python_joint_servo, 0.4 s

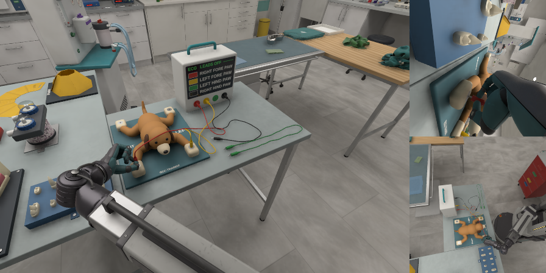R joints -60 98 67 -65 -83 4, 496 383 915, 45 -77 -46, 85 52 -4, 0, tips 17 37 105, 20 56 103, 7 33 70, -8 29 64, -17 31 56. Torso joints 451. Base. Camera 36 170 1438, 74 -2 -67, -3 -100 0
arm.servo_j([-1.055, 1.708, 0.067, -1.141, -1.457, 0.077])
arm.gripper.move(0.000)
arm.move_thumb(0.017, 0.037, 0.105)
arm.move_index(0.020, 0.056, 0.103)
arm.move_middle(0.007, 0.033, 0.070)
arm.move_ring(-0.008, 0.029, 0.064)
arm.move_little(-0.017, 0.031, 0.056)
torso.move(0.451)
base.move(0.000, 0.000, 0.000)

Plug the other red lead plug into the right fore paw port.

arm.servo_j([-1.056, 1.685, 0.067, -1.143, -1.448, 0.097])
arm.move_thumb(0.022, 0.062, 0.084)
arm.move_index(0.024, 0.036, 0.086)
arm.move_ring(-0.008, 0.029, 0.063)
arm.move_little(-0.016, 0.031, 0.056)
